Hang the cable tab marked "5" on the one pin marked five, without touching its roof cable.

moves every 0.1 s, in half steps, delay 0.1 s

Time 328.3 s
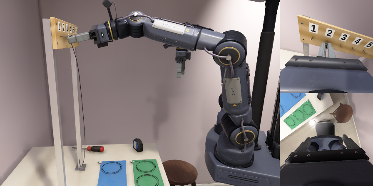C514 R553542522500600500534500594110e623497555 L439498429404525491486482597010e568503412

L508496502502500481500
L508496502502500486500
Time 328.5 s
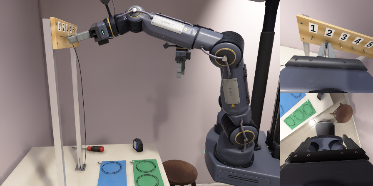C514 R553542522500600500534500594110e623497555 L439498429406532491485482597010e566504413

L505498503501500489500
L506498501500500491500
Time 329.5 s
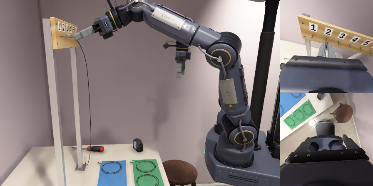C514 R553542522500600500534500594110e623497555 L443496430409542492483483597010e565504414

L512488574
L506492587
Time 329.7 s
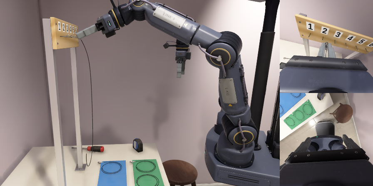C514 R553542522500600500534500594110e623497555 L445495435409542492483483597010e564504415

L499494592
L494498590
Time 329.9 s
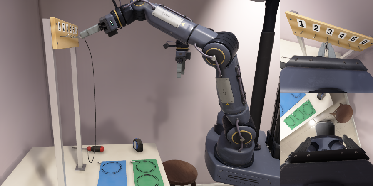C514 R553542522500600500534500594110e623497555 L446494444409542492483483597010e562504418

L490500584
L487502571
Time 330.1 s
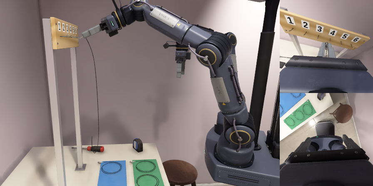C514 R553542522500600500534500594110e623497555 L445494451410542492483483597010e558505423

L487504553
L485506542
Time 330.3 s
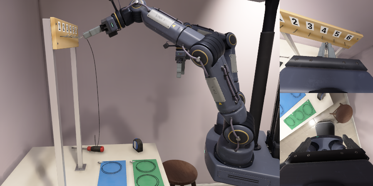C514 R553542522500600500534500594110e623497555 L444494459410542492483483597010e555506428

L488506525
L492504514
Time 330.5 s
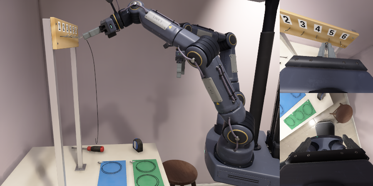C514 R553542522500600500534500594110e623497555 L442495465410542492483483597010e552507432

L497500503
hold
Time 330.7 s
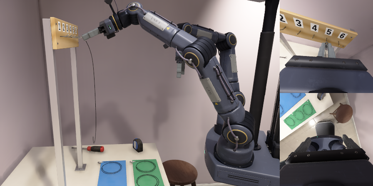C514 R553542522500600500534500594110e623497555 L440496467410542492483483597010e551508433

hold
hold
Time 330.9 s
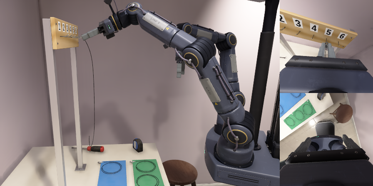C514 R553542522500600500534500594110e623497555 L440496467409542492483483597010e551508433

hold
hold
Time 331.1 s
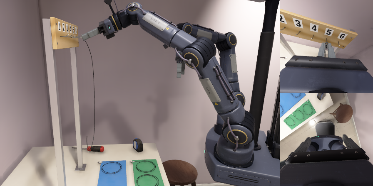C514 R553542522500600500534500594110e623497555 L440496467409542492483483597010e551508433

hold
L503500499
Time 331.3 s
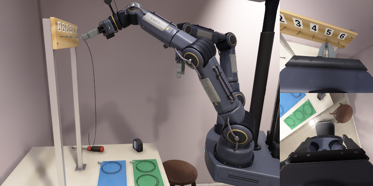C514 R553542522500600500534500594110e623497555 L440496467409542492483483597010e551508433

L501500498
L497500497
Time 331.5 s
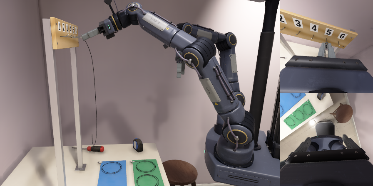C514 R553542522500600500534500594110e623497555 L440496467409542492483483597010e551508433

L496502498
L496504500
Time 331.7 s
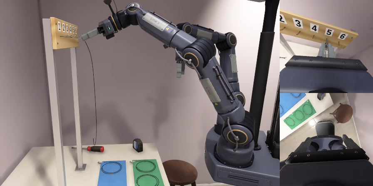C514 R553542522500600500534500594110e623497555 L440496467409542492483483597010e550508433

L494504499
L495502497
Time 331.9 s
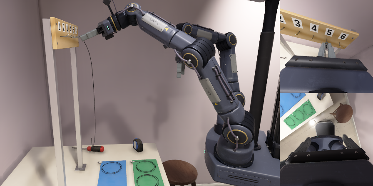C514 R553542522500600500534500594110e623497555 L439496467409542492483483597010e550508433

L495502497
L496502498
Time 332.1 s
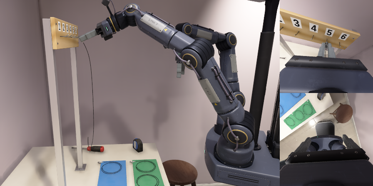C514 R553542522500600500534500594110e623497555 L438497467410542492483483597010e549509434

L497502501499500502500
L498498499498500508500
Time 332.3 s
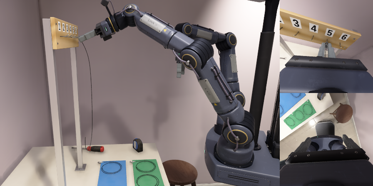C514 R553542522500600500534500594110e623497555 L437498466409542492483483597010e549509434

L498498499498500514500
L499498497498500519500
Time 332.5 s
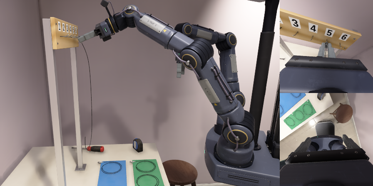C514 R553542522500600500534500594110e623497555 L436498467409540491484483597010e549509433

L498500499498500519500
L496500498498500519500
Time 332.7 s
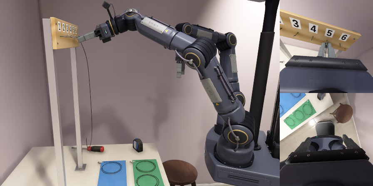C514 R553542522500600500534500594110e623497555 L436498466406534491485483597010e551508431

L496498500499500522500
L498498499499500522500
